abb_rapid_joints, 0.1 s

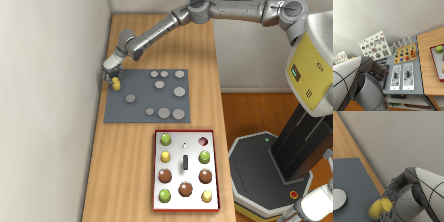R joints 65 51 -80 54 93 -33 0, 826 -419 79, 0 0 -100, 96 27 0, 29, tips 14 25 134, 26 70 136, 7 71 135, -11 43 71. L joints 66 132 -65 133 -91 52 -133, 384 448 362, 0 0 -100, -95 -30 0, 104, tips 9 10 133, 25 -112 135, 6 -113 135, -11 -113 131. Torso joints 789. Base. Camera 809 595 1268, -13 -54 -83, -97 24 0
T_ROB_R: MoveAbsJ [65.5,50.8,-79.5,54.1,92.7,-33.1,-0.1], vmax, fine, tool0;
T_ROB_R: g_MoveTo 29.3;
T_ROB_R: Set_thumb [14.4,25.2,134.1];
T_ROB_R: Set_index [26.2,70.0,135.5];
T_ROB_R: Set_middle [6.8,71.3,135.3];
T_ROB_R: Set_ring [-10.9,43.4,71.0];
T_ROB_L: MoveAbsJ [66.4,131.6,-65.1,132.8,-90.8,51.6,-133.3], vmax, fine, tool0;
T_ROB_L: g_MoveTo 103.7;
T_ROB_L: Set_thumb [8.8,9.9,133.1];
T_ROB_L: Set_index [24.9,-112.5,134.8];
T_ROB_L: Set_middle [6.5,-112.6,135.3];
T_ROB_L: Set_ring [-11.4,-113.2,131.3];
Set_torso [789.4];
Set_base [0.0,0.0,0.0];

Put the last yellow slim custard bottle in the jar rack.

T_ROB_R: g_MoveTo 14.3;
T_ROB_R: Set_thumb [14.4,26.2,134.1];
T_ROB_R: Set_index [26.0,69.9,135.7];
T_ROB_R: Set_middle [6.8,70.3,135.3];
T_ROB_R: Set_ring [-10.9,43.5,70.8];
